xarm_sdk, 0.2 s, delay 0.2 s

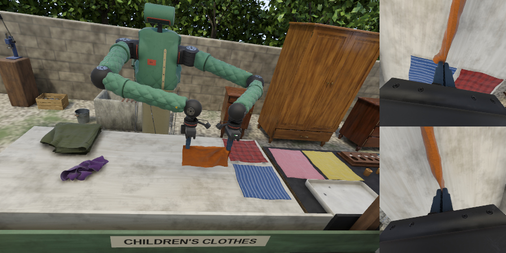R 837 204 991, 5 0 -100, 100 0 5, 2. L 837 426 992, 6 1 -100, -100 0 -6, 2. Base. Camera 1654 65 1565, -86 14 -48, 9 99 12
right.set_servo_cartesian([836.9, 203.8, 990.9, 176.9, 0.0, 90.0])
right.set_gripper_position(18)
left.set_servo_cartesian([836.5, 425.5, 991.6, -176.8, 0.4, -90.1])
left.set_gripper_position(12)
base.move(0.0, 0.0, 0.0)

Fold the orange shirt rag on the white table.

right.set_servo_cartesian([817.0, 188.2, 951.6, 168.8, -0.1, 89.6])
right.set_gripper_position(0)
left.set_servo_cartesian([818.3, 410.4, 951.3, -168.4, 0.0, -90.1])
left.set_gripper_position(0)
base.move(0.0, 0.1, 0.0)
